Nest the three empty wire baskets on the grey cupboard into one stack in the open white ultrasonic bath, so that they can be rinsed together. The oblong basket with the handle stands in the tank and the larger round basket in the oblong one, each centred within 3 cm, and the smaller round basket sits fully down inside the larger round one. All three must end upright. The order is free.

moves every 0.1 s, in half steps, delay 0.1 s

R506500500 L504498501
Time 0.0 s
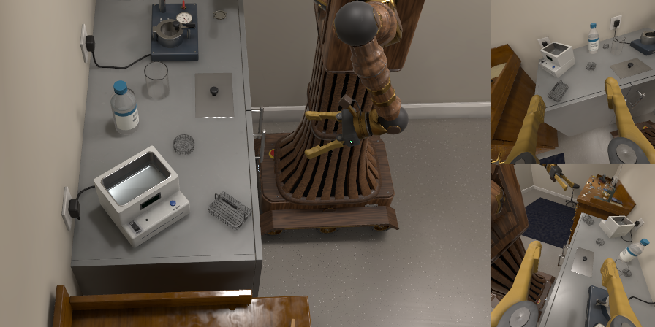C556 R507828629519544412402503481100e545746702 L550842499409542506504495600100e574752508

L496500504502504504500
L482502513505508510500
L460506525508514515500
L438508540511520524500
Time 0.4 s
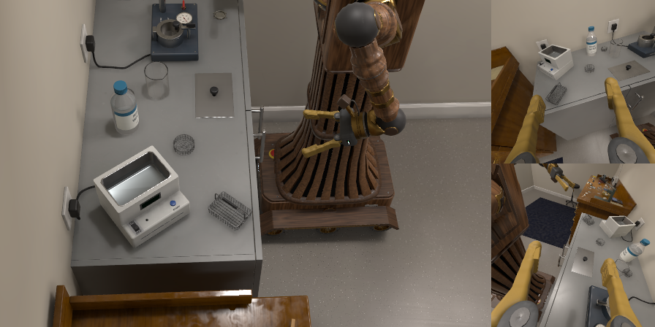C556 R507828629519544412402503481100e545746702 L548842501408539509507493600100e574752508

L418510555512524525500
L406512566512526525472
L398510574511526518500e473526491
L398510580507524510500e462520503
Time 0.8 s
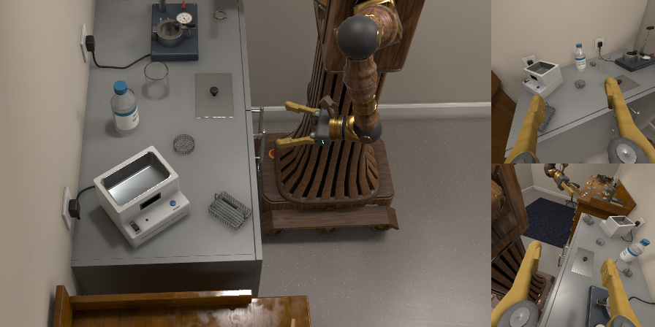C556 R507828629519544412402503481100e545746702 L533845510406524525523488597094e575757503

L400508584503520500500e451510520
L404508588498516493500e443496535
L406508592495514485500e434484556
L409508595494510478500e428472578
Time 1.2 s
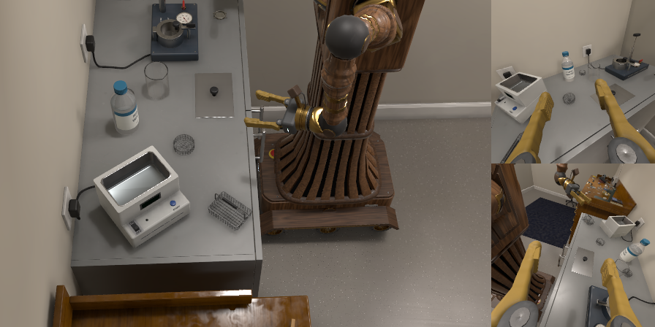C556 R507828629519544412402503481100e545746702 L514846525410523536534487593072e570758504

L411506595489508471500
L413504596486506465500
L416504599483504460500
L416504599482502458500
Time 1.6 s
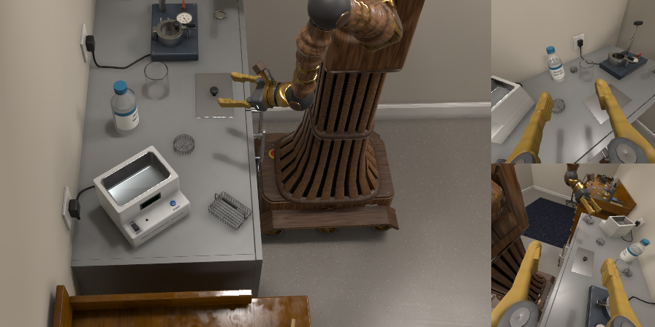C556 R507828629519544412402503481100e545746702 L497848541417541539537487592072e560751519

L416504596482502458500
L413504594482502461500
L408506587483500462500
L407510585483502462500
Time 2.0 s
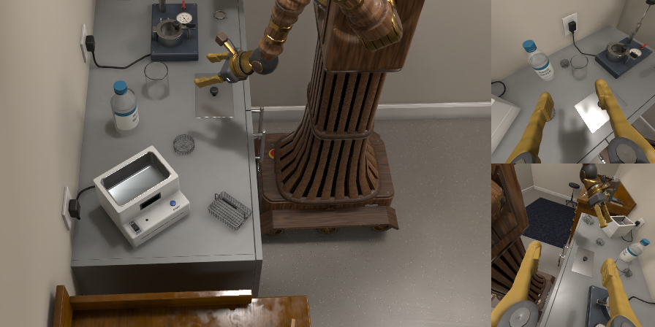C556 R507828629519544412402503481100e545746702 L482849558431564535535487593072e554744542

R503498500 L416514575483502468500
L421508555485500478500e445600375
L426498529487496488500e444624352
L427494517490496490500
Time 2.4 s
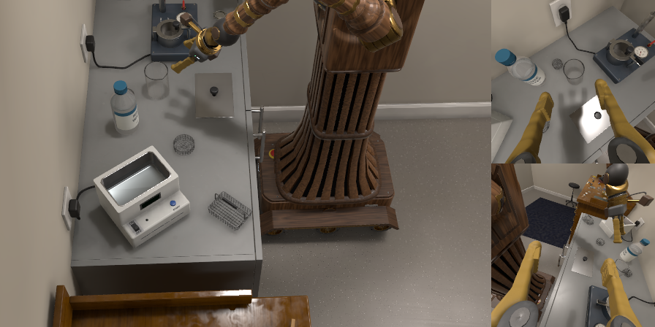C556 R507828629519544412402503481100e545746702 L466851571445578529534490593072e549749541

L414498513490496490500
L396506521488496486500
L385510524487498488500
L382512521488498489500
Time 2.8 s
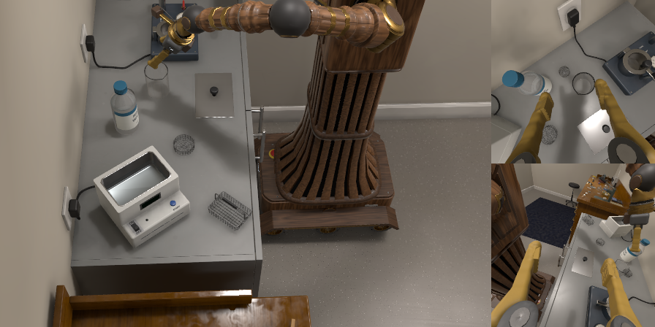C556 R507828629518544412402503481100e545746702 L448851573450584521531494595072e540766527

L391512511490498493500
L404510506490498496500
L432510508493500499500
L462510511496500499500
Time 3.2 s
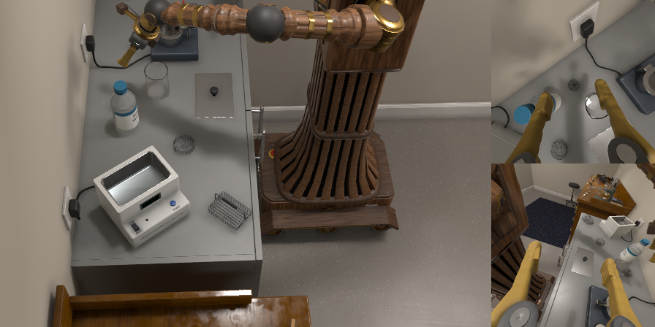C556 R507828629518544412402503481100e545746702 L428853574455588515530499595072e527783538

L488508510
hold
L510498504499502501500
hold
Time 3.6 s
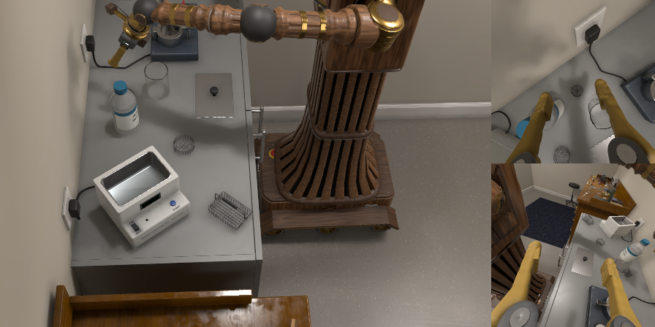C556 R507828629519544412402503481100e545746702 L423854575455588514529499596072e523790546

hold
hold
hold
hold
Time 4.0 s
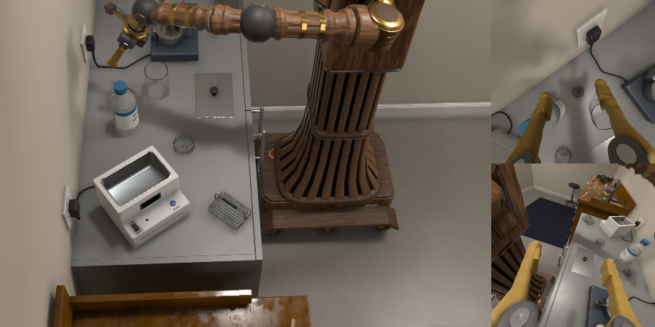C556 R507828629519544412402503481100e545746702 L422854575455588514530499596072e523790546

L523502511
hold
L524502509
L524502509499502499500
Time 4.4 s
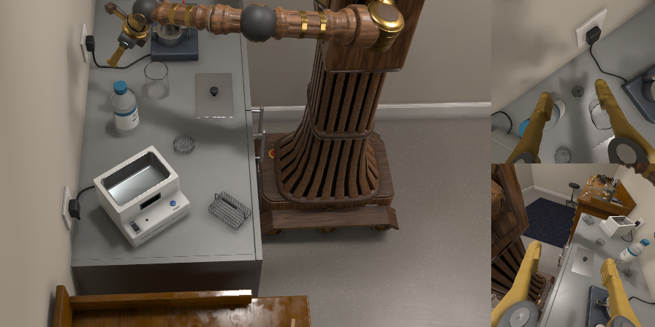C556 R507828629519544412402503481100e545746702 L423854575455588514530499596072e523790546

hold
hold
hold
R503500500 L519506509
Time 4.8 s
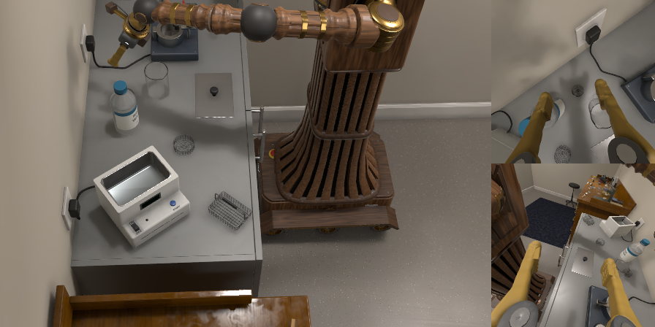C556 R507828629519544412402503481100e545746702 L423854575455588514529500596072e524789545

R503508500e474528487 L519514509e487552537
R504524501e474544487 L520528508e486566536
R504540501e474560487 L519544506e487582534
R504554501e470570488 L517556505499502501500e487596534
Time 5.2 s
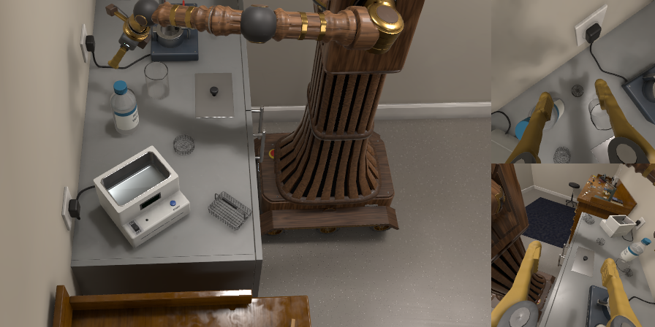C556 R507830629519544412402503481100e545748702 L423855575455588514529499596072e524791546

R503560500e467574488 L516562507e484600535
R503556500e470572488 L516558504e486598533
R503550500e473568488 L516552504e486594536
R503546500e476566488 L516548504500500500500e487592534
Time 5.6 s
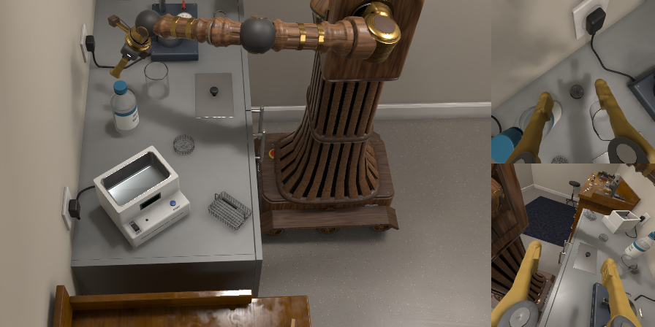C556 R507841629519544412402503481100e544757702 L423867575455588514530500596072e523800546

R503546500e476566488 L516546504e487592534
R503546500e477566487 L514546502e487592534
R503548500e477568487 L513548501e487594534
R504550501e477568487 L513548501e487594534
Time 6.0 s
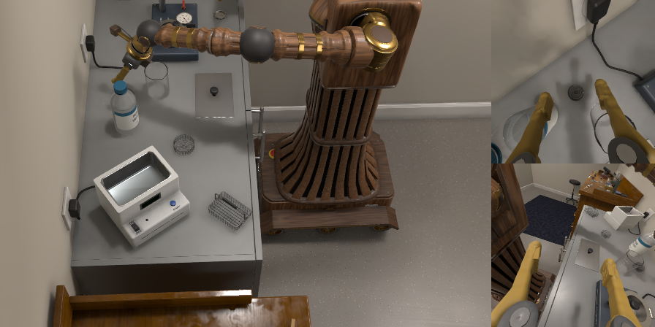C556 R507850629519544412402503481100e544766702 L423876575455588514529499596072e523809546

R504550501e476568488 L513548501e487594532
R504546501e477566487 L513544501e487590532
R503536500e483560486 L513534501e488586530
R503522500e483546486 L511520500
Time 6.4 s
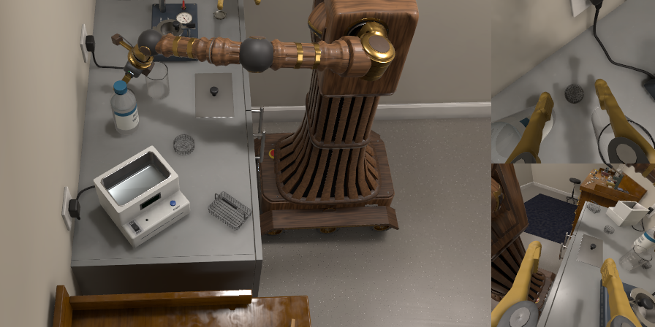C556 R507859629519544412402503481100e544775702 L423884575455588515530499596072e523819546

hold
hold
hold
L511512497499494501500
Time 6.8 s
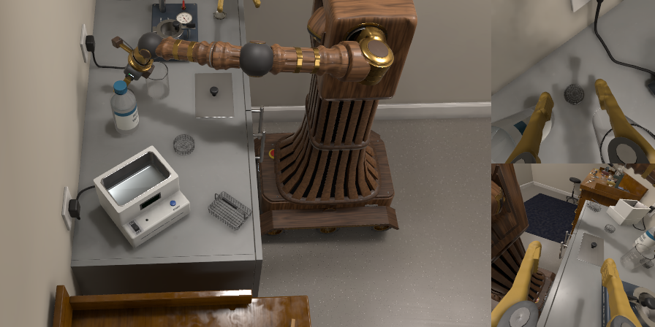C556 R507861629519544412402503481100e545779702 L423886575455588514530499596072e523823546

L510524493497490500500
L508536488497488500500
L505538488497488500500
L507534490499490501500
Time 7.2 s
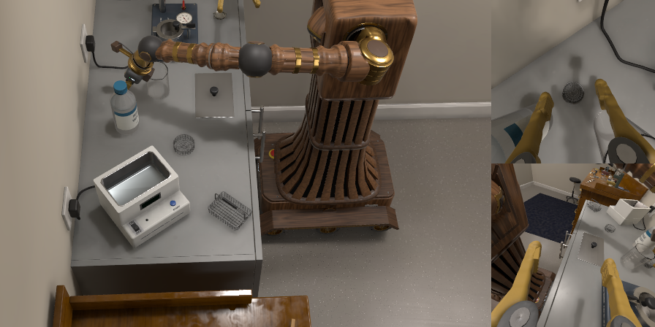C556 R507861629519544412402503481100e545779702 L422891574455589511524500597072e523825547

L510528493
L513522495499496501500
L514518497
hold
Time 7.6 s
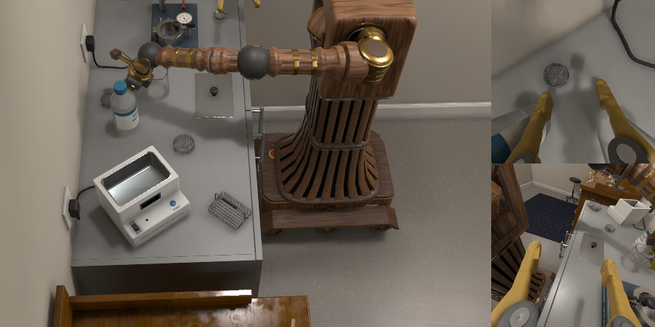C556 R507861629519544412402503481100e545779702 L421896572454588509521500598072e522828549

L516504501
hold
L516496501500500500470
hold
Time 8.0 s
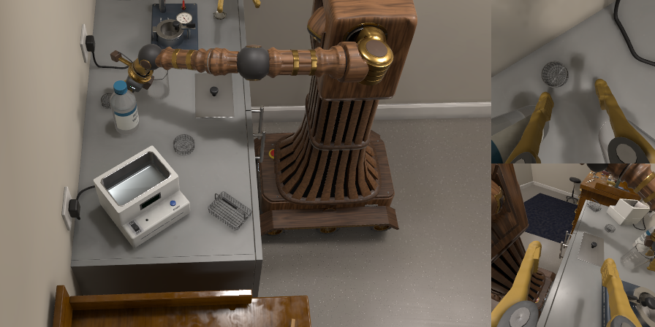C556 R507861629519544412402503481100e545779702 L421898572454588509520500598072e522829549

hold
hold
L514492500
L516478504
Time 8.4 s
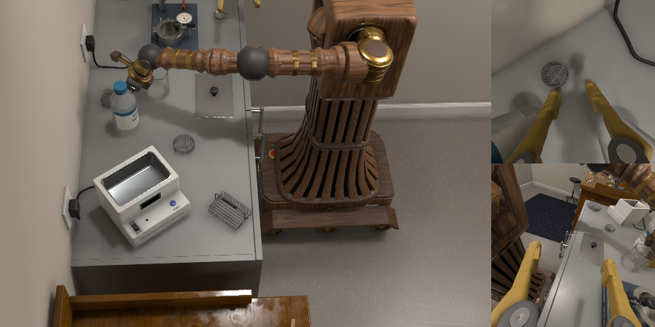C556 R507861629519544412402503481100e545779702 L421898572455589509520500598042e522830549

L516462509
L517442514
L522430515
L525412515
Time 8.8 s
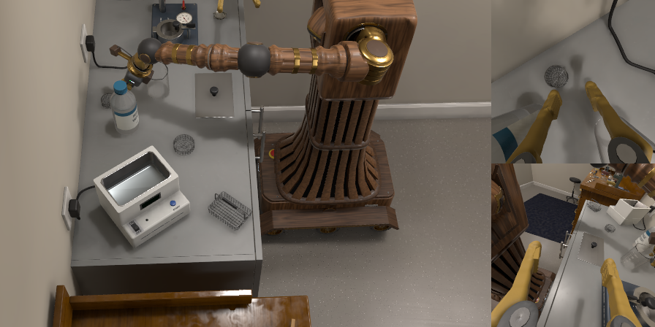C556 R507861629519544412402503481100e545779702 L422891574454589509520500598042e522827549

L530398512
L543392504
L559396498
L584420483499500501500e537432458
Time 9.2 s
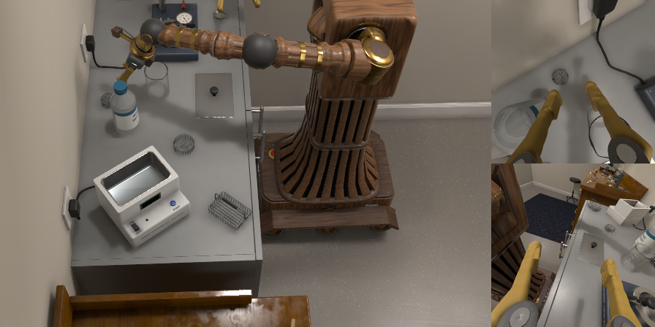C556 R507861629519544412402503481100e545779702 L426874575454588509520500598042e525816547

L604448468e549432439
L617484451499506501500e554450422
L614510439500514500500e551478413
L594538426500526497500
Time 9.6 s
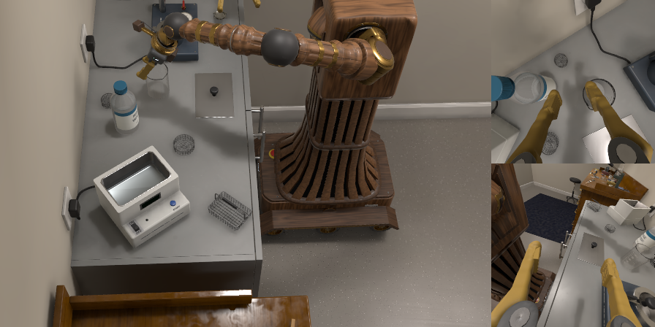C556 R508861629519544412402503481100e545779702 L443866570453588510522501598042e537799534

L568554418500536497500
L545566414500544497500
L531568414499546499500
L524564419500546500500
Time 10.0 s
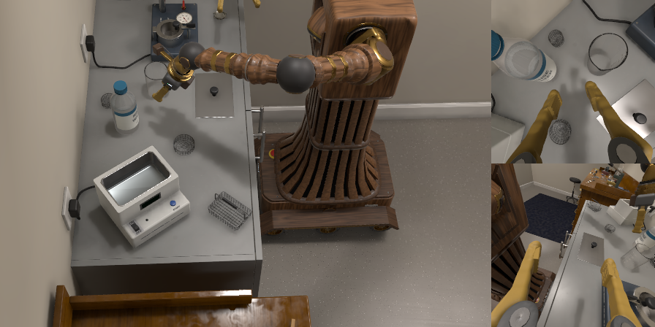C556 R507861629519544412402503481100e545779702 L453874558456588518539501592042e546802515

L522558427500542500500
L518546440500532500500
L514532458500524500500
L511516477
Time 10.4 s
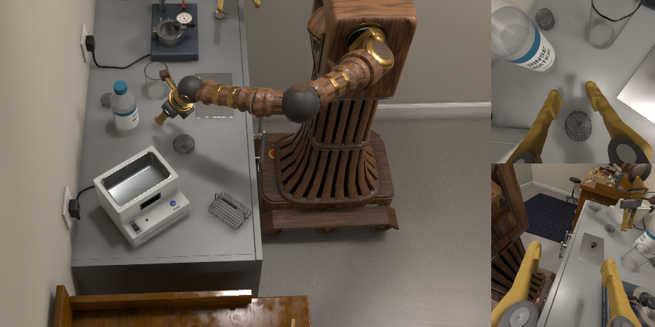C556 R507861629519544412402503481100e545779702 L456885543463588530563500578042e550815504

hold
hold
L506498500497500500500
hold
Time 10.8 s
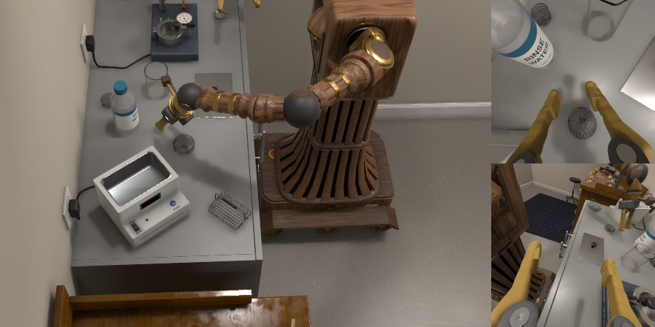C556 R507861629519544412402503481100e545779702 L457887541464588531566500575042e550818502

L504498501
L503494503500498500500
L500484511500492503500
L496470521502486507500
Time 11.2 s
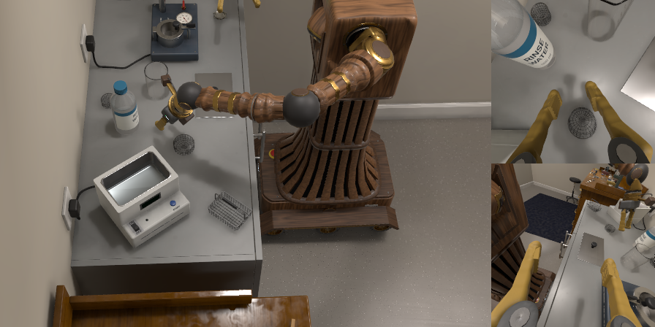C556 R507861629519544412402503481100e545779702 L457887542464588530565501576042e550817502

L490454540503476511500
L485440554503466514524
L475434567503460517500
L466434578505458518500
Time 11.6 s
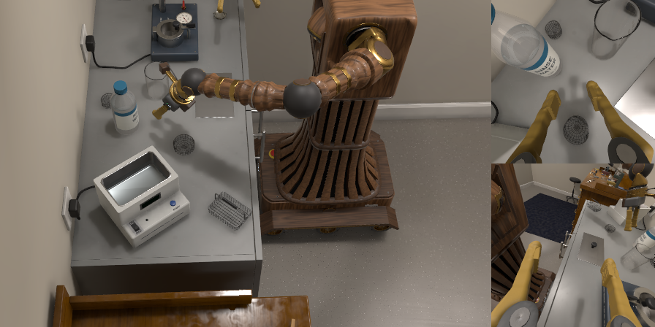C556 R507861629519544412402503481100e545779702 L454879549454585526553503585054e550811505

L455446589505456518500e440442614
L444458595505456518500e431452638
L431474600505456518500e423474655
L421488593505458518500e419506657
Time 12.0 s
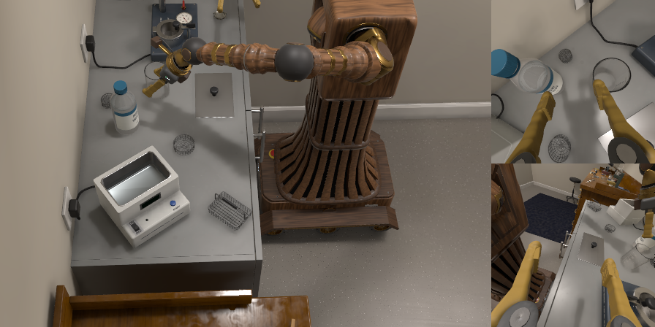C556 R507861628519544412402503481100e545779702 L446871562442580516532505595066e545797521

L408510570506458520500e414546644
L400530540506458520500e412584626
L397548508506460517500e416618599
L400556486506464517500e423642576
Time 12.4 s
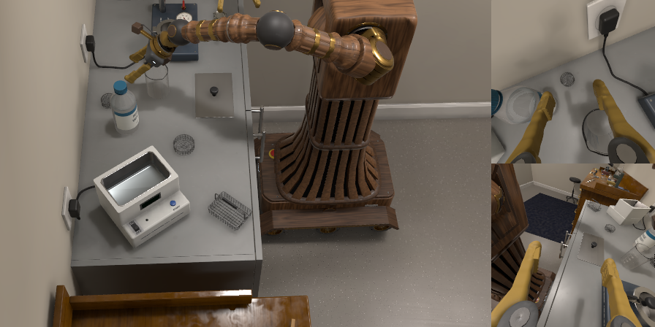C556 R507861629519544412402503481100e545779702 L427872575431572500503503600066e534797546

L417560475505472513500
L437560471502480510500
L462550473500488506500
L481540477
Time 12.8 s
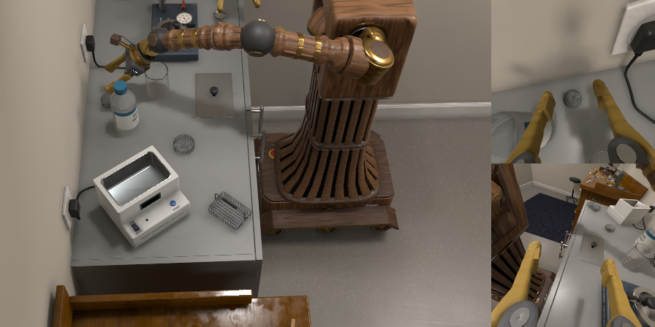C556 R507861629518544412402503481100e545779702 L412881572427568491488501599066e524815557

L498524485
hold
hold
hold
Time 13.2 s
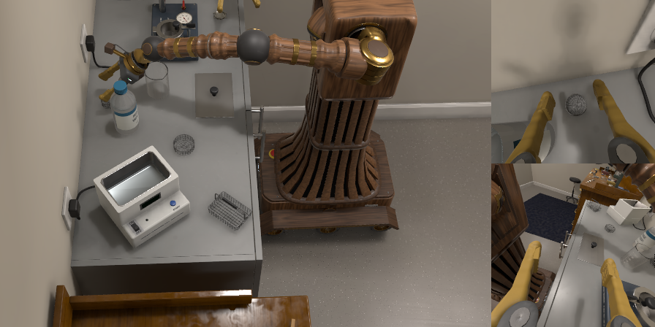C556 R507861629519544412402503481100e545779702 L408887569427567489486501599066e522824558

hold
hold
hold
L516496501
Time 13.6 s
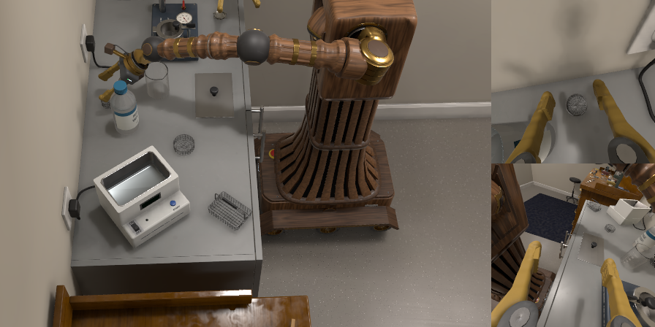C556 R507861629519544412402503481100e545779702 L408887569427567489485501599066e522824558

hold
hold
hold
hold
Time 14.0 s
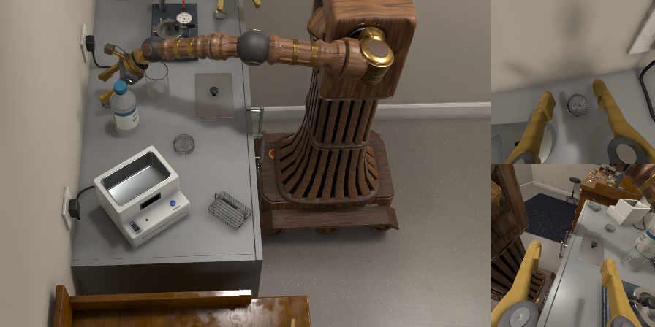C556 R507861629519544412402503481100e545779702 L408887569427567489485501599066e522824557

L520508502
L521520501501502499500
L520530499
L520530499
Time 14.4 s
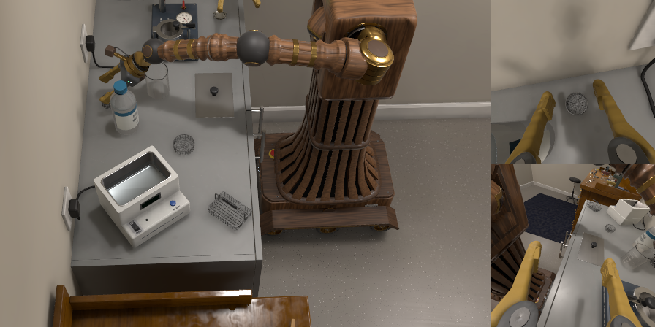C556 R507861629519544412402503481100e545779702 L408889569427568489486501599066e522825557

L520528499
L520522502500500500500
L519520504
L519518504
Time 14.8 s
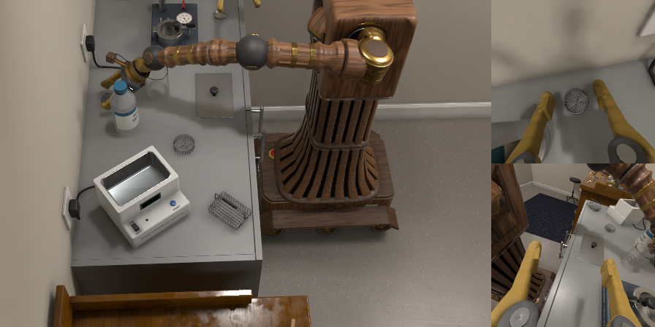C556 R507861629519544412402503481100e545779702 L408894568428568490486500599066e521828557

hold
L519502504
hold
hold
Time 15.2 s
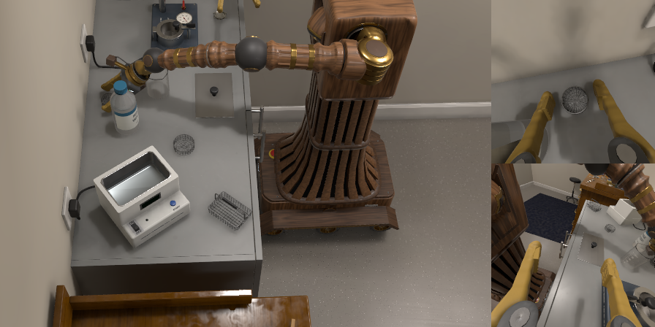C556 R507861629519544412402503481100e545779702 L408897568428569490486500599066e521831557

hold
L519494504499502501476
hold
hold
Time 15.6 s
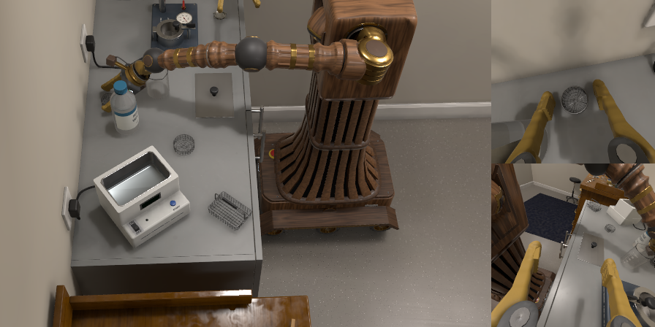C556 R507861629519544412402503481100e545779702 L408898568428569490486500599065e521831557

hold
L519490504
L519478504
L517462505501500501497
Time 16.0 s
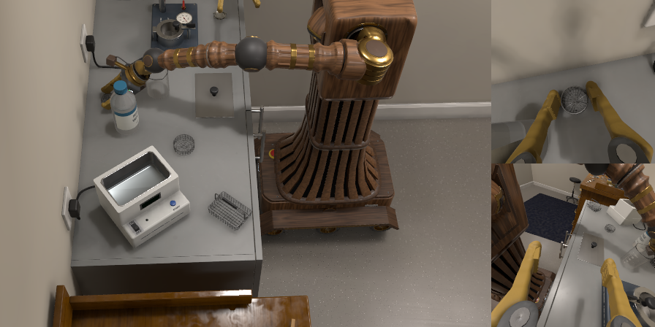C556 R507861629519544412402503481100e545779702 L408897568428569490486500599044e521831557

L517444508
L517432511
L523422513499500501500
L530416517
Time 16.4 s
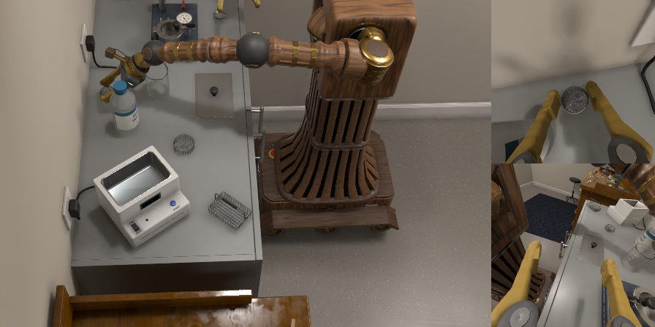C556 R507861629519544412402503481100e545779702 L408890568428569490486500599044e522826556

L542404520
L555396524
L576406521501496501500
L598426518500494500500e540414504
